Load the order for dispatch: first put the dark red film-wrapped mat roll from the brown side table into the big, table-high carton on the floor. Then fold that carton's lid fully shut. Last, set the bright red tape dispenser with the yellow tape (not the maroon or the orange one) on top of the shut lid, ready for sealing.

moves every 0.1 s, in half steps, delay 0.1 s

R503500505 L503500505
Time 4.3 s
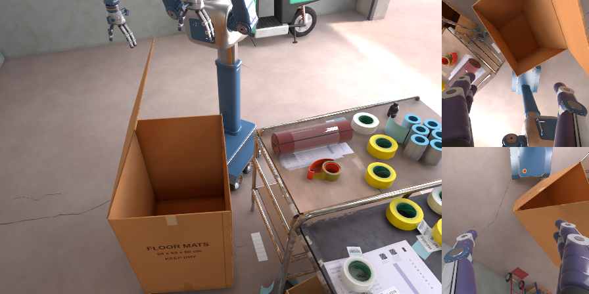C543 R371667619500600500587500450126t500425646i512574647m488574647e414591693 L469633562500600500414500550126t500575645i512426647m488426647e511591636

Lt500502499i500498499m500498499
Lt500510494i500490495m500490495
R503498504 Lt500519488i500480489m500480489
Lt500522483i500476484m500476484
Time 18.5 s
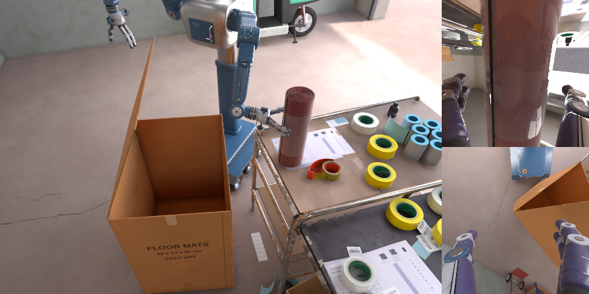C543 R371667619500600500587500450126t500425646i512574647m488574647e414591693 L568722529597518481520499598126t500585639i512416640m488416641e529644587

L509424502511498555500
L513424504513498555500
L518426507513498555500
L522428506513498555500
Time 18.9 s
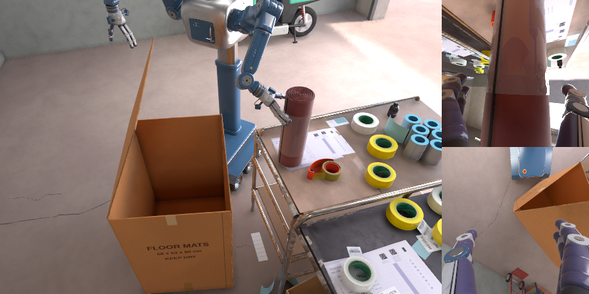C543 R371667619500600500587500450126t500425646i512574647m488574647e414591693 L567707528580558484520499598126t500585639i512416640m488416641e551623600

L524428507513498555500
L528430507513498555500
L530432508513498555500
L533434510513498555500
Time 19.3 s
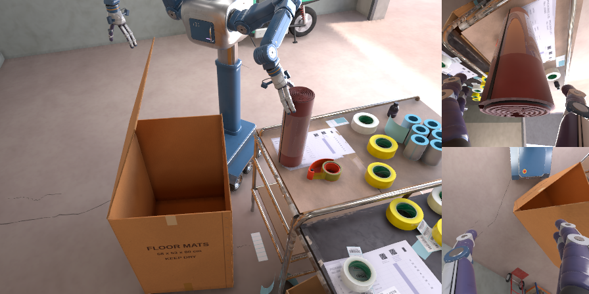C543 R371667619500600500587500450126t500425646i512574647m488574647e414591693 L569693528549587491521499598126t500585639i512416640m488416641e570621612

L535438509513498555500
L537448511512498549500
L533458512508500539500
L521476512504500522500
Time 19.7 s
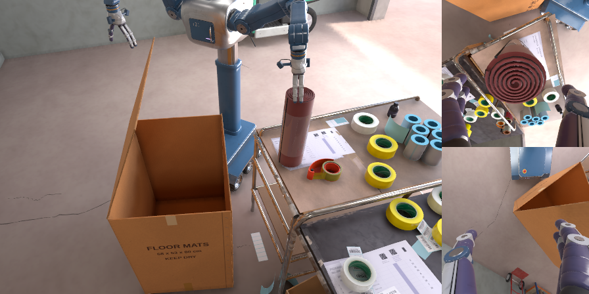C543 R371667619500600500587500450126t500425646i512574647m488574647e414591693 L575680528510600499521499598126t500585639i512416640m488416641e576624614

L509490513
L503498516502498500500
hold
L503504516
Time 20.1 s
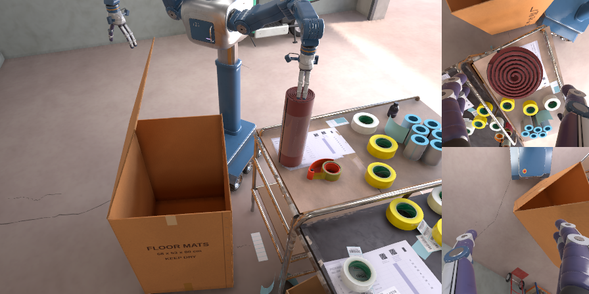C543 R371667619500600500587500450126t500425646i512574647m488574647e414591693 L576677528500600500521500598126t500585639i512416640m488416641e575625613

L501520516
L499538516
L501542516
L503538516
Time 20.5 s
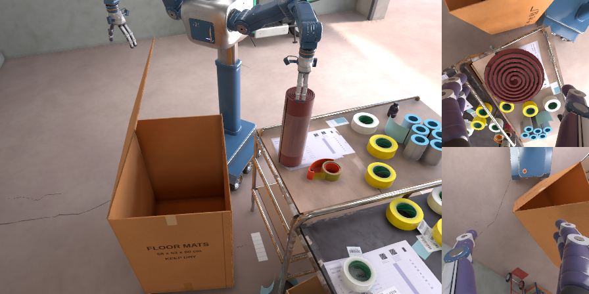C543 R371667619500600500587500450126t500425646i512574647m488574647e414591693 L576682528500600501521499598126t500585639i512416640m488416641e577626613

L505532515
L505524515
L505512515
hold
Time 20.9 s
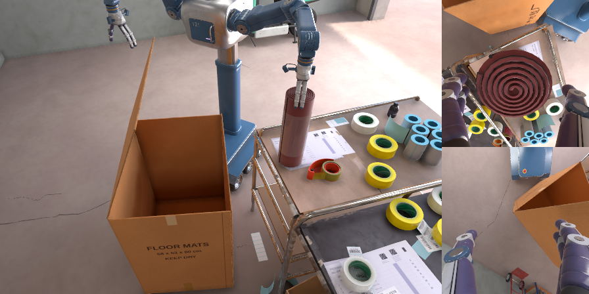C543 R371667619500600500587500450126t500425646i512574647m488574647e414591693 L576689528500600501521499598126t500585639i512416640m488416641e579629613

hold
L503498516
hold
Lt500495503i500506503m500508504
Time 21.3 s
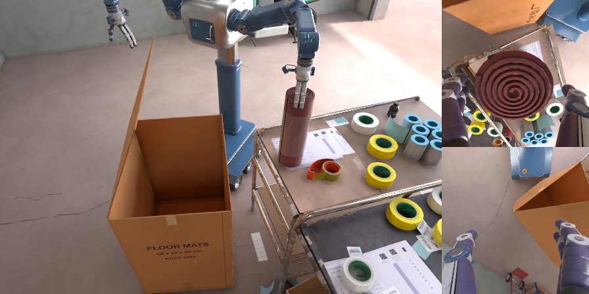C543 R371667619500600500587500450126t500425646i512574647m488574647e414591693 L575690528500600501521499598126t500585639i512416640m488416641e579629613

Lt500489506i500512506m500514505
Li500511506m500513505
Lt500491504i500509504m500508503
Lt500494501i500511501m500514501
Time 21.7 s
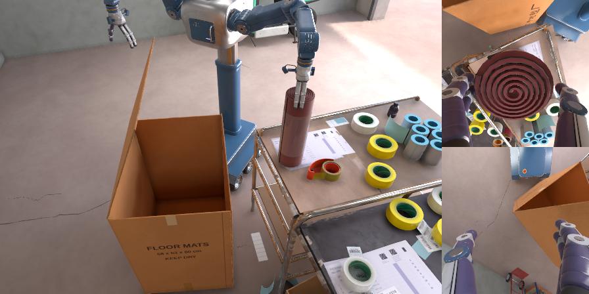C543 R371667619500600500587500450126t500425646i512574647m488574647e414591693 L575690528500600501521499598126t500575645i512426646m488428646e579629613

Lt500495500i500513500m500502500
Lt500495500i500512500m500499500
Lt500498502i500503501m500506501
Lt500488506i500511504m500516503
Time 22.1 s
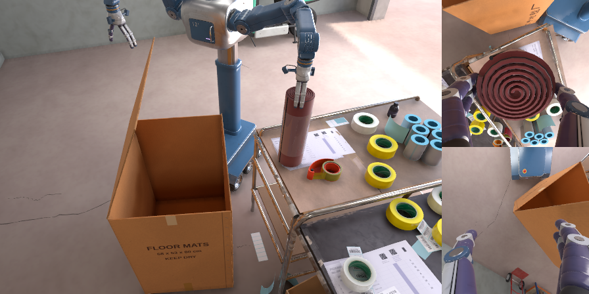C543 R371667619500600500587500450126t500425646i512574647m488574647e414591693 L575690528500600501521499598120t500571645i512435646m488431646e579629613

Lt500477507i500520504m500523503
Lt500473506i500521503
Lm500522503
Lt500476506i500522503m500523503
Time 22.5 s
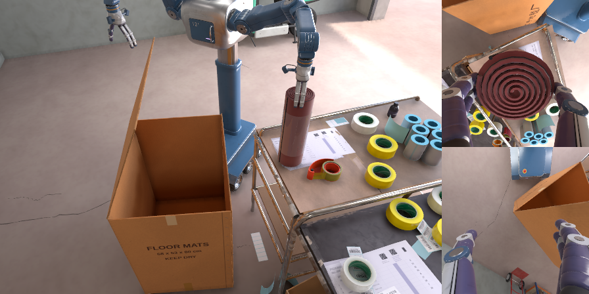C543 R371667619500600500587500450126t500425646i512574647m488574647e414591693 L575690528500600501521499598119t500570647i512435647m488434646e579629613

hold
hold
hold
hold
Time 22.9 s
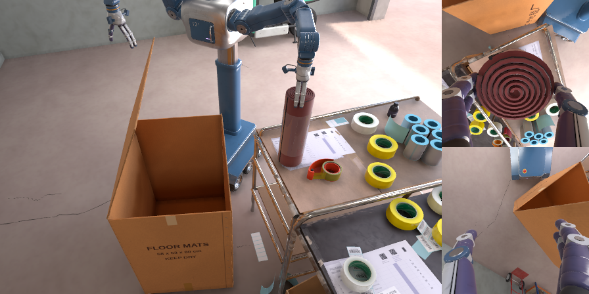C543 R371667619500600500587500450126t500425646i512574647m488574647e414591693 L575690528500600501521499598120t500571647i512435647m488434646e579629613

L507502513
hold
hold
hold
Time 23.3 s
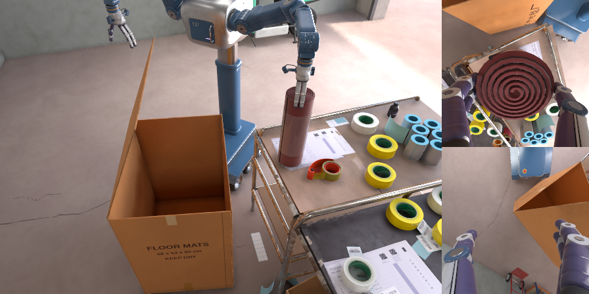C543 R371667619500600500587500450126t500425646i512574647m488574647e414591693 L575690528500600501521499598120t500571647i512435647m488434646e579629613

R487486507 L499482515
R470472512 L487462517502498500500
R457466519 L462446522
R450466526 L433434532500500500500
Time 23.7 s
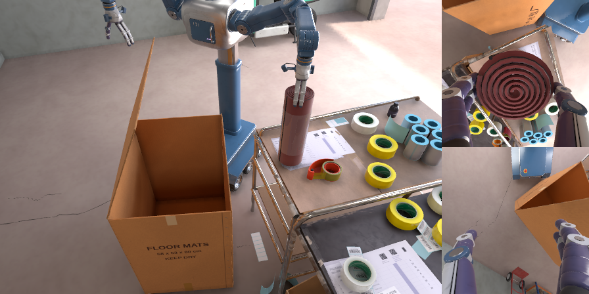C543 R367663619500600500587500450126t500425646i512574647m488574647e411591694 L573686528500600502520498598119t500570647i512435647m488433646e578628613

R452468526 L412442540
R465474521 L404460540
R484484513 L405476535
L405484533500498502500
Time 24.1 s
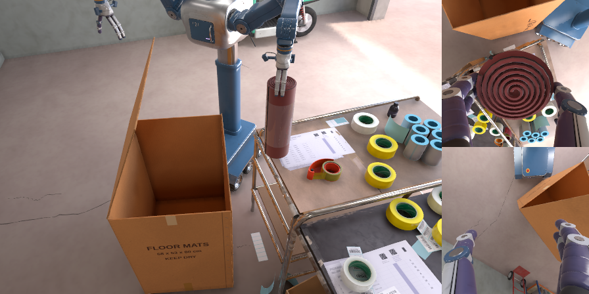C543 R358657623501600500587499450126t500425646i512574647m488574647e405593696 L553677533501600501521498598119t500570647i512434647m488433646e573618616

L403488534
L397488535
L396488533
L398488533498500502500
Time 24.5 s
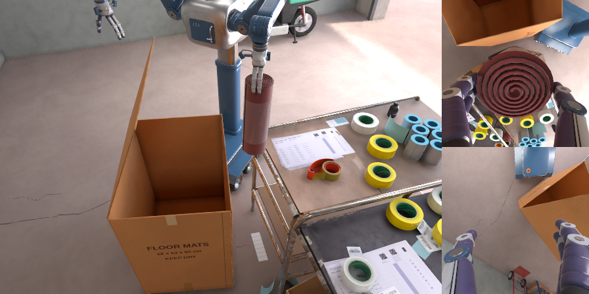C543 R358657622500600500587500450126t500425646i512574647m488574647e404593696 L530677538501600502520498598119t500570647i512434647m488433646e562609617

L398492531
L398492529
L395492527
L395490525498500502500
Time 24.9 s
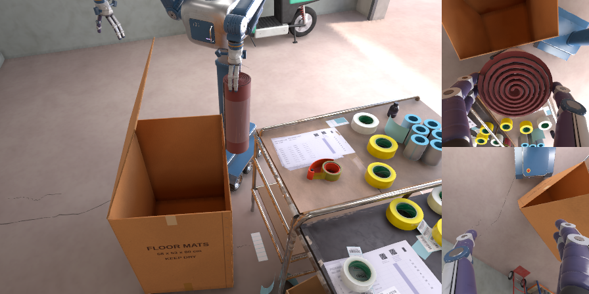C543 R358657622500600500587500450126t500425646i512574647m488574647e405593696 L507677542501600501521498598118t500570647i512435647m488434647e545601619

L395490523
L396492521
L401506516
L407522513
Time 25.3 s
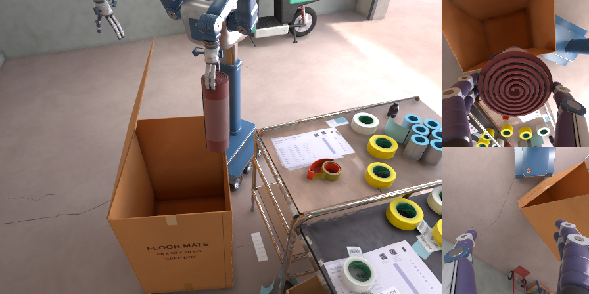C543 R358657623500600500587500450126t500425646i512574647m488574647e405593696 L483678546501600501521499598118t500570647i512435647m488434647e524598620

L429552514t500478505i500522503m500524503
L455576517
R504496507 L474590522
L482596522
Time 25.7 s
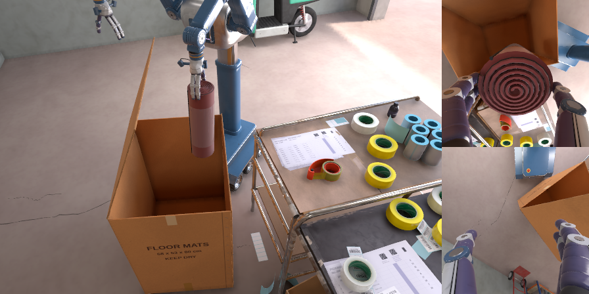C543 R358657622500600500587500450126t500425646i512574647m488574647e405593696 L469693548501600501521499598118t500570647i512435647m488434647e509601619

L488596523
L490596522
L492598522
L493598524
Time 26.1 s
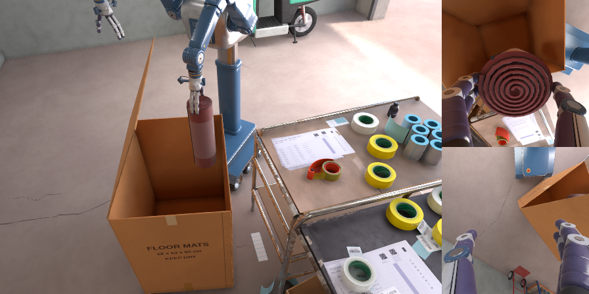C543 R358657623500600500587500450126t500425646i512574647m488574647e404593696 L466716552501600501521499598118t500570647i512435647m488434647e502608614

L493594524
L493594526
L493594526
L493596528
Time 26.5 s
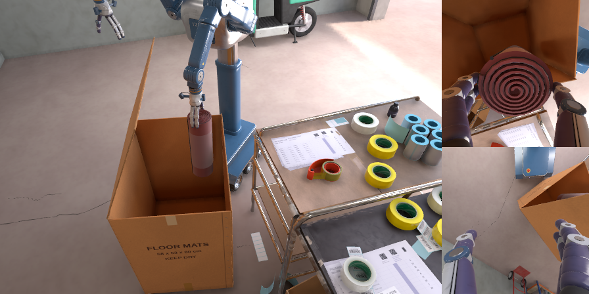C543 R358657623500600500587500450126t500425646i512574647m488574647e404593696 L463740556500600501521499598118t500570647i512435647m488434647e494618609

L491592526
L491596528
L491596528
L489596529
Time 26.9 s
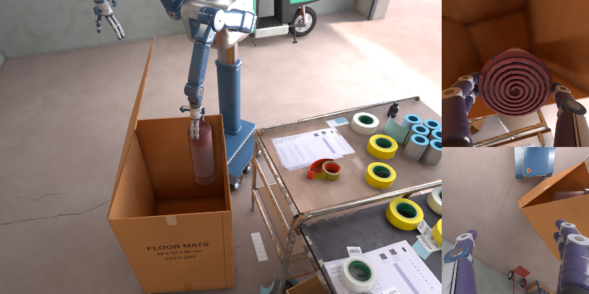C543 R358657623500600500587500450126t500425646i512574647m488574647e404593696 L461763561501600501521499598118t500570647i512436647m488434647e487633604

L490594531
L490594531t500479505m500524503
L489592529
L489592529
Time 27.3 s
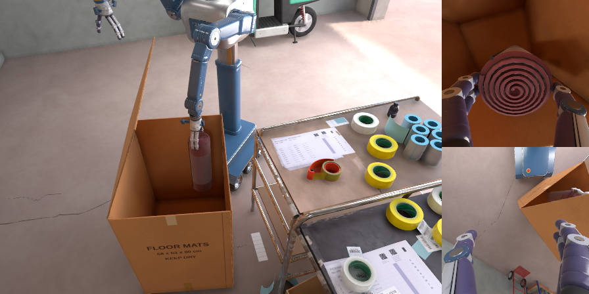C543 R358657623500600500587500450126t500425646i512574647m488574647e404593696 L458786566501600501521499598118t500570647i512436647m488434647e481651601

L490592531
L492590530
L491586528
L493574526
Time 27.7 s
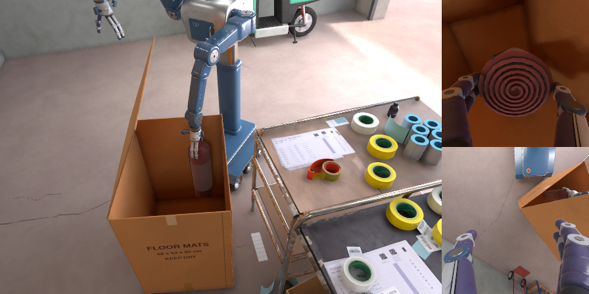C543 R358657623500600500587500450126t500425646i512574647m488574647e404593696 L456809572500600502521498598118t500571647i512436647m488435647e479673602

L495558524
L498542519
L500516512
L504496507
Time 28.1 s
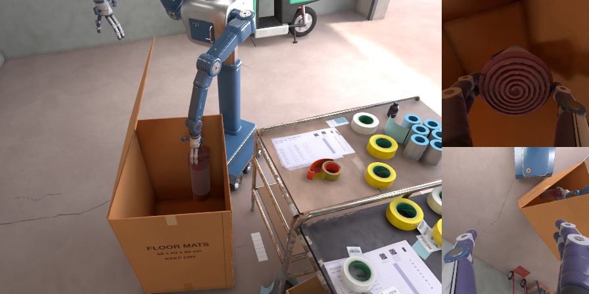C543 R358657623500600500587500450126t500425646i512574647m488574647e404593696 L454823575500600501521499598118t500571647i512436647m488435647e480690606

hold
hold
hold
hold
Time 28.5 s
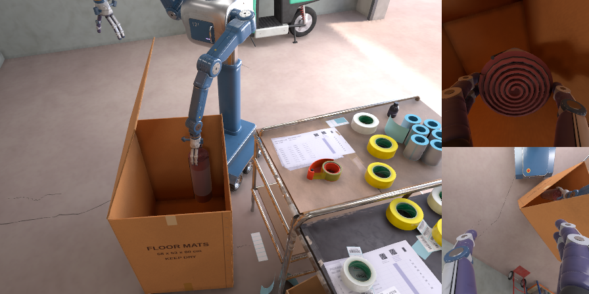C543 R358657623500600500587500450126t500425646i512574647m488574647e404593696 L454823575500600501521499598118t500571647i512436647m488435647e481691606

R504496509
R504494511 L501486506
R504494511
L503486505
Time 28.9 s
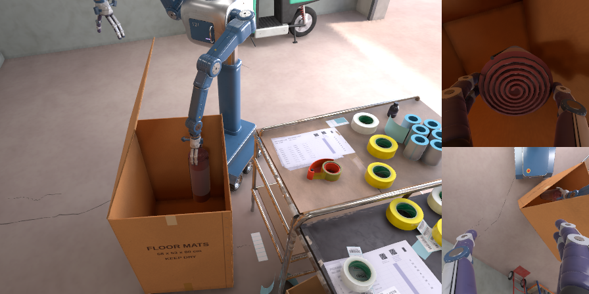C543 R358657623500600500587500450126t500425646i512574647m488574647e405592697 L454823575500600501521499598118t500571647i512436647m488435647e480691606

hold
R504498507
hold
R504502507 L503492505
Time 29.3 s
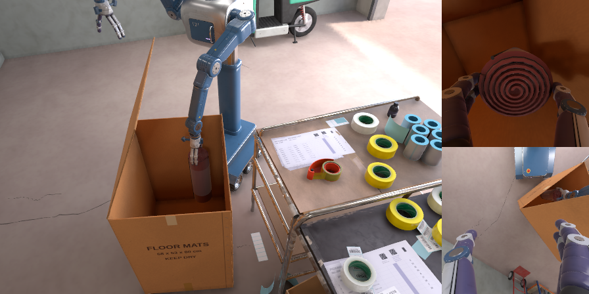C543 R358657623500600500587500450126t500425646i512574647m488574647e405592697 L454823575500600501521499598118t500571647i512436647m488435647e480691606

R504512507e478542451 L503502505t500480505m500524503e508546509
R504522507e478556451 L503514505e507556507
R502532508e478566453 L503524505e507566507
R501542506e478568453 L503532504e510576508
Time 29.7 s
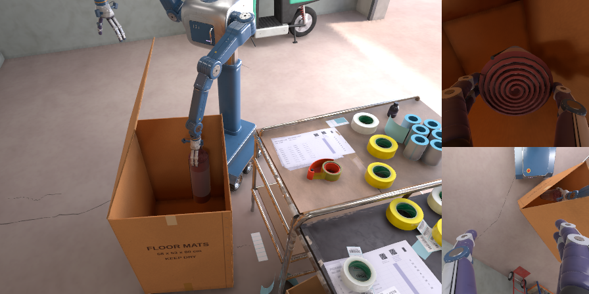C543 R358661623500600500587500450126t500425646i512574647m488574647e405595697 L454827575500600501521499598118t500571647i512436647m488435647e481694606

R503550505e476570454 L503540505e513586512
R504548507e478570453 L503538505e511584512
R504540507e478568453 L503530505e508574511
R504536507e479566455 L503526505498500500500e508570509
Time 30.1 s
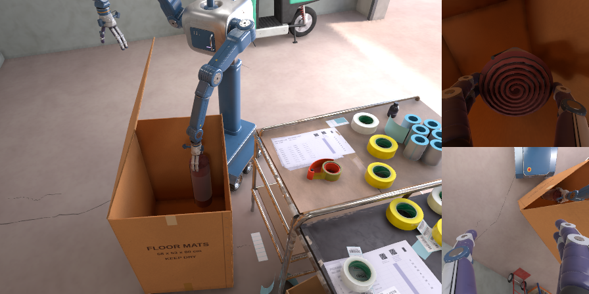C543 R358672623500600500587500450126t500425646i512574647m488574647e404605697 L454838575500600501521499598118t500571647i512436648m488435647e481705607

R504536507e479566455 L503524505e508568509
R502536508e479566455 L503526505e508570509
R502534508e479566455 L503526505e508568509
R504538507e479568455 L503528505e510572508
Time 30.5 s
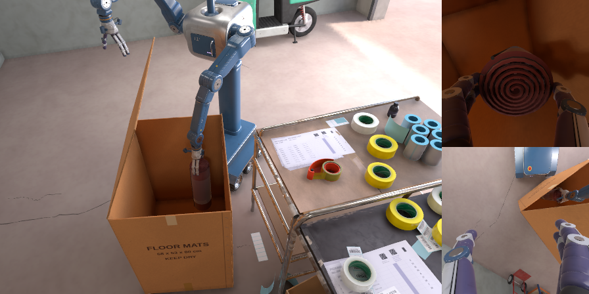C543 R358680623500600500587500450126t500425646i512574647m488574647e404613697 L454846575500600501521500598119t500571647i512436648m488435647e481714607

R503536505e481566455 L503526505e508568509
R503536505e479564455 L503526504e510568508
R504536507e479566457 L503526505e508568509
R504538507e479566457 L503528505e508570509
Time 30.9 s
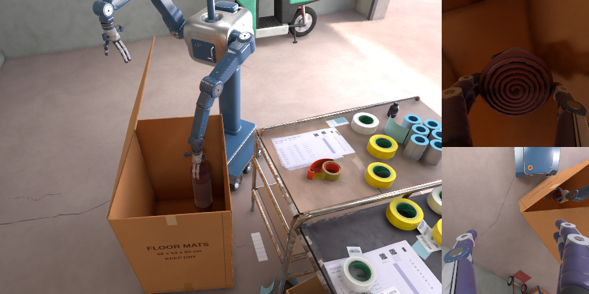C543 R358689623500600500587500450126t500425646i512574647m488574647e404622696 L454855575500600500521500598119t500571647i512436648m488435647e481723607

R502538508e479566457 L503528505e508570509
R501534506e479566457 L503524505e507566507
R503534505e481564457 L503526505e507566507
R504538507e481566457 L503528505e508568509
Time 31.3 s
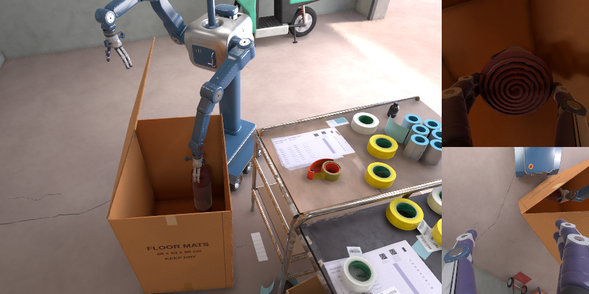C543 R358698623500600500587500450126t500425646i512574647m488574647e404631696 L454864575500600500521500598119t500571647i512436648m488435647e481731607

R504536507e482564459 L503526505e507566507
R503530505e482564459 L503520504e505560505
R503522505e481562457 L503512504e505548503
R503512505e482548459 L503500504e505546505
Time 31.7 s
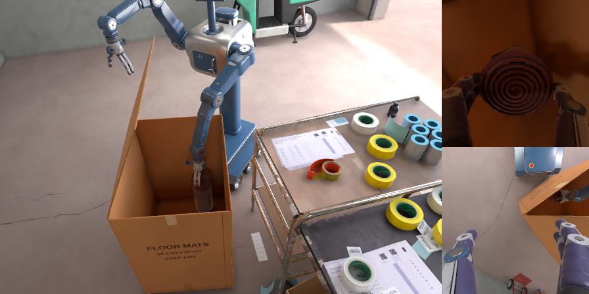C543 R358706623500600500587500450126t500425646i512574647m488574647e404640696 L454872575500600501521499598119t500571647i512436648m488435647e481740606

Re480530459
hold
R502498508
hold
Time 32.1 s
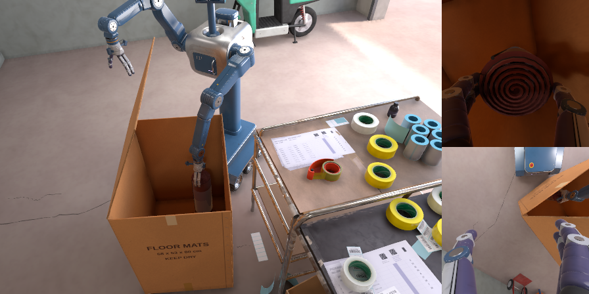C543 R358707623500600500587500450126t500425646i512574647m488574647e404643696 L454872575500600500521500598119t500571647i512436648m488435647e480741606

hold
L503502505
L503516505
L503518505
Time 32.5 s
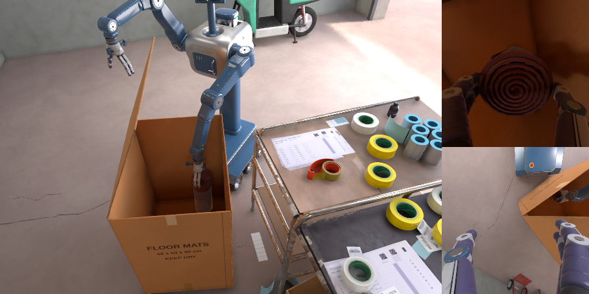C543 R358707623500600500587500450126t500425646i512574647m488574647e404643696 L454875575500600500521500598119t500571647i512436648m488435647e481742606

L503508505
L508506509t500480504
hold
Lt500478505
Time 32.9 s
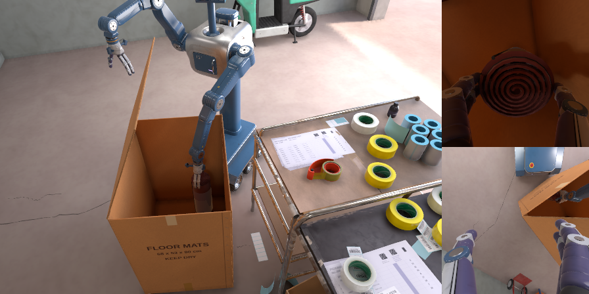C543 R358706624500600500587500450126t500425646i512574647m488574647e404642696 L453876575500600500521500598118t500572646i512437648m488436647e482747608

hold
hold
hold
hold
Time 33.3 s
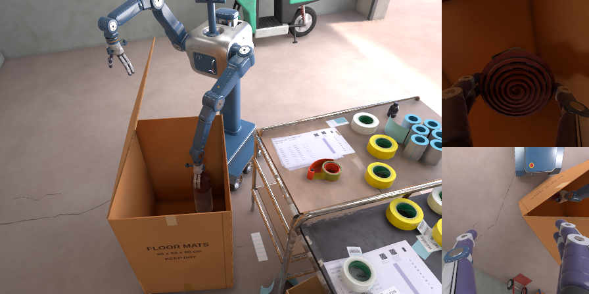C543 R358707624500600500587500450126t500425646i512574647m488574647e404643696 L453876575500600500521500598118t500572646i512437648m488436647e482747608

hold
hold
hold
hold
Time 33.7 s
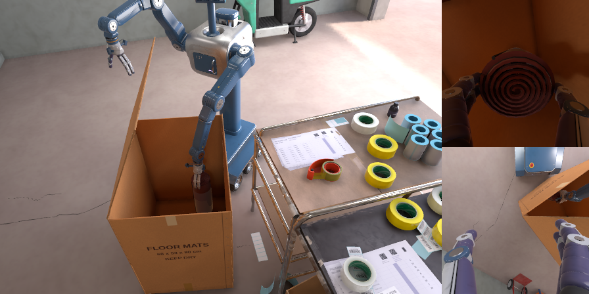C543 R358707624500600500587500450126t500425646i512574647m488574647e404643696 L453876575500600500521500598118t500572646i512437648m488436647e482747608

hold
hold
hold
hold
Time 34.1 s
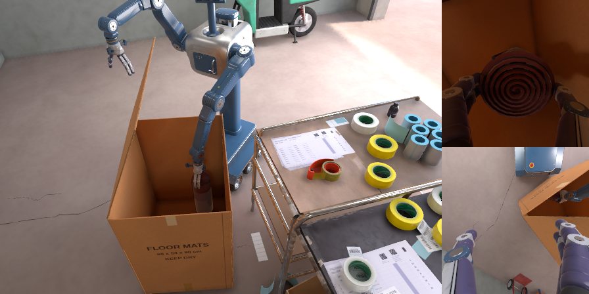C543 R358707624500600500587500450126t500425646i512574647m488574647e404643696 L453876575500600500521500598118t500572646i512437648m488436647e482747608

hold
L508510511t500483505i500514502m500517502
Lt500494502i500505501m500506501
R502500502 Lt500501500i500499500m500499500
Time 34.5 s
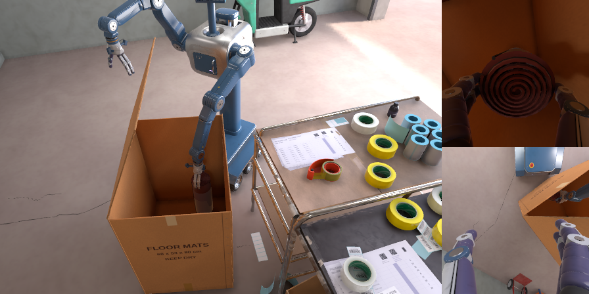C543 R358706624500600500587500450126t500425646i512574647m488574647e404643696 L453877575500600500521500598119t500573646i512438648m488436647e482748608

Lt500502500i500497500m500497500
Lt500504500i500495501m500495501
Lt500511494i500483495m500484495
Lt500512493i500482493m500483494
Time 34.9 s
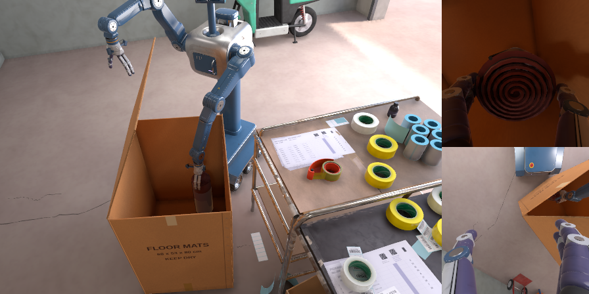C543 R358707623500600500587500450126t500425646i512574647m488574647e404643696 L453878575500600501521499598126t500580644i512431647m488430647e483749608

Lt500508494i500487494m500488495
Lt500499500i500497498m500497498
Lt500495502m500501500
hold
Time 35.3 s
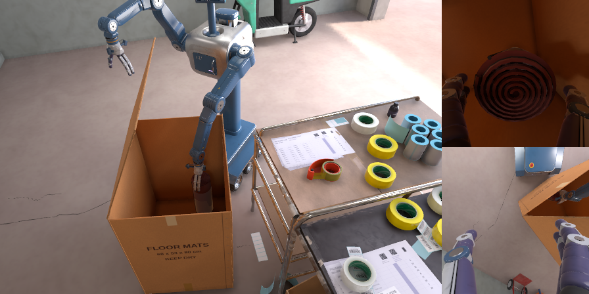C543 R358707623500600500587500450126t500425646i512574647m488574647e404643696 L454879575500600500521500598126t500586639i512417642m488417642e483749609

Lm500501500
hold
hold
hold
